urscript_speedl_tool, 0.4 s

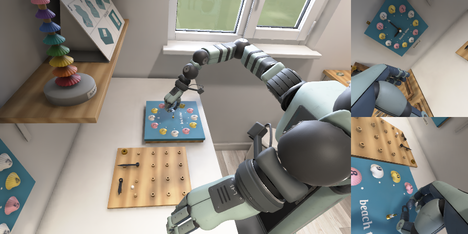R 23 593 696, 0 100 0, -81 -1 -59, 4, tips 14 26 90, 15 49 92, 5 36 57, -8 35 51. L 66 337 125, 0 100 0, 98 0 19, 81, tips 13 10 103, 18 -89 104, 3 -89 105, -11 -90 102. Base. Camera 672, 4 67 74, 100 -7 0

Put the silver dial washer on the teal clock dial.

speedl(in_tool([-0.003, -0.014, 0.014, 0.00, 0.00, 0.00]), a=5) # right
rq_move(255) # right
set_thumb([0.000, 0.000, 0.000]) # right
set_index([0.000, 0.000, 0.000]) # right
set_middle([0.000, 0.000, 0.000]) # right
set_ring([0.000, 0.000, 0.000]) # right
speedl(in_tool([-0.001, -0.001, 0.001, 0.00, 0.00, 0.00]), a=5) # left
rq_move(0) # left
set_thumb([0.000, 0.000, 0.000]) # left
set_index([0.000, 0.000, 0.000]) # left
set_middle([0.000, 0.000, 0.000]) # left
set_ring([0.000, 0.000, 0.000]) # left
set_base([0.000, 0.000, 0.000])
